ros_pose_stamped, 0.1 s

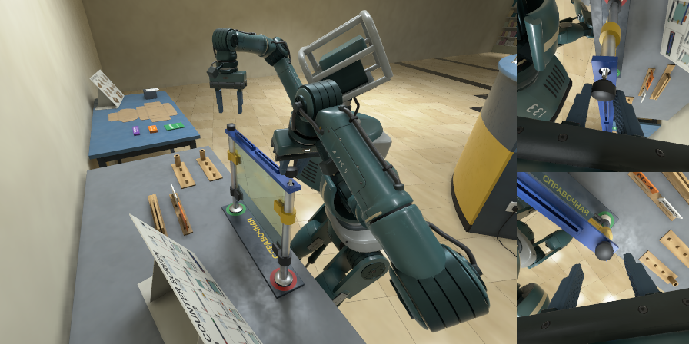R 359 -154 445, -2 1 -100, 96 -27 -2, 56. L 219 199 415, 6 -47 -88, 99 14 0, 30. Base. Camera 340 710 721, -7 -85 -52, -100 9 0
right_pose: {position: {x: 0.3589, y: -0.1537, z: 0.4446}, orientation: {x: -0.798, y: -0.603, z: 0.004, w: 0.009}}
right_gripper: {position: 0.0558}
left_pose: {position: {x: 0.2190, y: 0.1993, z: 0.4150}, orientation: {x: 0.636, y: 0.731, z: -0.164, w: 0.185}}
left_gripper: {position: 0.0304}
base: {forward: 0.0000, left: 0.0000, turn_left: 0.000}

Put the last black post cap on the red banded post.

right_pose: {position: {x: 0.3589, y: -0.1537, z: 0.4445}, orientation: {x: -0.798, y: -0.603, z: 0.004, w: 0.009}}
left_pose: {position: {x: 0.2182, y: 0.1998, z: 0.4080}, orientation: {x: 0.636, y: 0.731, z: -0.165, w: 0.184}}
left_gripper: {position: 0.0000}
base: {forward: -0.0001, left: -0.0001, turn_left: 0.000}
